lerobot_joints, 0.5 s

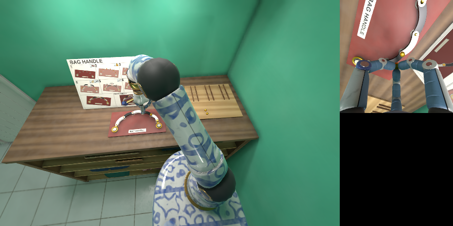R joints -40 38 -15 93 12 50 21, 496 248 68, -1 0 -100, 100 0 -1, 8, tips 0 -11 133, 11 7 132, -10 6 132. Torso joints 518. Base. Head -6 56. Camera 11 144 711, 56 -6 -82, -10 -99 0
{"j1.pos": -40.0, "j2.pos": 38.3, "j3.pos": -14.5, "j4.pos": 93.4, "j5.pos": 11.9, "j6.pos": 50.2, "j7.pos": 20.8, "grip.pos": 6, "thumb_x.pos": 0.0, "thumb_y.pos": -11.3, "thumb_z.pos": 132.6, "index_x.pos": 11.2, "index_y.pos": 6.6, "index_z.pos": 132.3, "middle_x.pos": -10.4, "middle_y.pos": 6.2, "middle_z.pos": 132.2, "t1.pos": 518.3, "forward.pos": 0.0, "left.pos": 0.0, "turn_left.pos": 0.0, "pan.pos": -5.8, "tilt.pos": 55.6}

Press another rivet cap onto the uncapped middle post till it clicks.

{"j1.pos": -44.2, "j2.pos": 46.8, "j3.pos": -13.2, "j4.pos": 80.5, "j5.pos": 12.3, "j6.pos": 54.0, "j7.pos": 27.8, "grip.pos": 0, "thumb_x.pos": 0.0, "thumb_y.pos": -6.3, "thumb_z.pos": 129.6, "index_x.pos": 4.2, "index_y.pos": 1.6, "index_z.pos": 127.3, "middle_x.pos": -4.4, "middle_y.pos": 3.2, "middle_z.pos": 128.2, "t1.pos": 518.4, "forward.pos": 0.0, "left.pos": 0.0, "turn_left.pos": 0.0, "pan.pos": -5.8, "tilt.pos": 55.6}
